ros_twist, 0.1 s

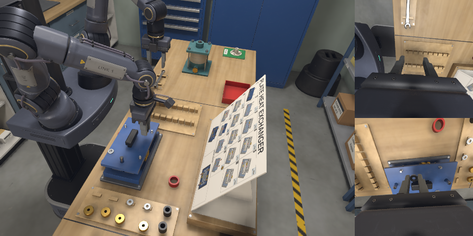R 436 -179 138, 0 -1 -100, 0 -100 1, 21. L 371 156 202, 0 0 -100, 100 0 0, 50. Base. Camera 668 -753 756, -15 72 -67, 97 24 4

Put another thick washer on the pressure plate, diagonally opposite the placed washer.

right_twist: {linear: {x: 0.018, y: 0.105, z: -0.046}, angular: {x: 0.00, y: 0.00, z: 0.00}}
right_gripper: {position: 0.000}
left_twist: {linear: {x: 0.000, y: 0.000, z: 0.000}, angular: {x: 0.00, y: 0.00, z: 0.00}}
left_gripper: {position: 0.050}
cmd_vel: {linear: {x: 0.000, y: 0.000}, angular: {z: 0.00}}
